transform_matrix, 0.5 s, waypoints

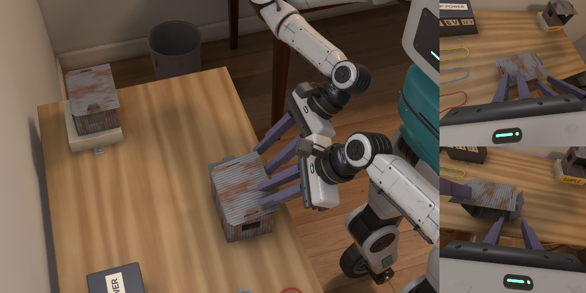R 429 -156 67, 66 -11 -74, -16 -99 0, 48. L 489 -39 118, 46 -46 -76, -36 -88 31, 19. Base. Camera 847 561 1083, -26 -59 -76, -90 43 -2
right matrix: 0.731 -0.165 0.662 0.429 -0.122 -0.986 -0.110 -0.156 0.671 0.000 -0.741 0.067; gripper: 0.048
left matrix: 0.808 -0.362 0.464 0.489 -0.132 -0.880 -0.456 -0.039 0.574 0.307 -0.759 0.118; gripper: 0.019
base: 0.000 0.000 0.000

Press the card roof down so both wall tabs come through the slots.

right matrix: 0.730 -0.173 0.661 0.463 -0.129 -0.985 -0.116 -0.161 0.671 0.000 -0.741 0.027
left matrix: 0.809 -0.362 0.464 0.489 -0.132 -0.880 -0.456 -0.039 0.573 0.308 -0.759 0.120; gripper: 0.020
